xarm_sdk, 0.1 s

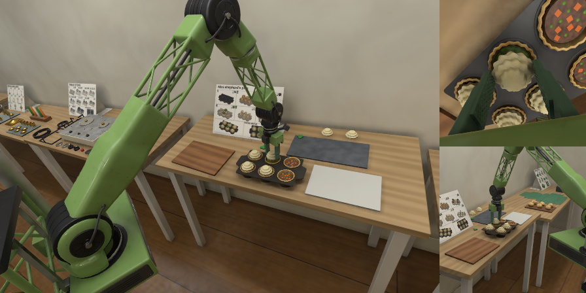R 833 148 66, 0 0 -100, 6 -100 0, 55. Base. Camera 264 -588 822, 32 75 -58, 85 -50 -18
arm.set_servo_cartesian([832.5, 148.5, 65.7, 179.7, 0.0, 3.7])
arm.set_gripper_position(450)
base.move(0.0, 0.0, 0.0)

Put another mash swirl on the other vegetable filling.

arm.set_servo_cartesian([833.5, 148.7, 52.7, 179.7, 0.0, 4.2])
arm.set_gripper_position(371)
base.move(-0.1, 0.1, 0.0)
